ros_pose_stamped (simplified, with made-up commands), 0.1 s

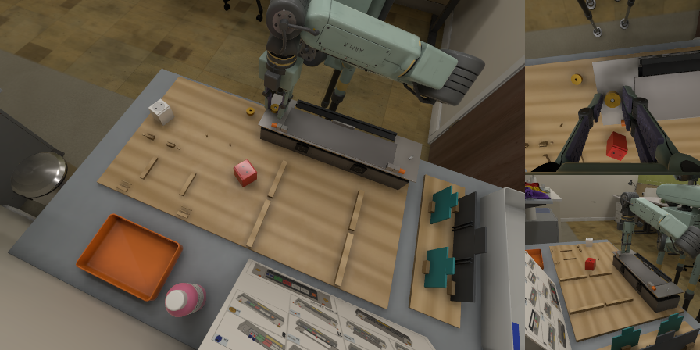R 475 -74 111, 0 0 -100, 26 97 0, 32. Base. Camera 920 -17 624, -42 -7 -90, -24 97 4
pose: {position: {x: 0.4752, y: -0.0737, z: 0.1111}, orientation: {x: 0.130, y: 0.992, z: -0.001, w: 0.001}}
gripper: {position: 0.0317}
base: {forward: 0.0000, left: 0.0000, turn_left: 0.000}

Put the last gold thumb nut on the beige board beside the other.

pose: {position: {x: 0.4752, y: -0.0737, z: 0.1111}, orientation: {x: 0.362, y: 0.932, z: -0.001, w: 0.000}}
base: {forward: 0.0001, left: 0.0000, turn_left: 0.000}
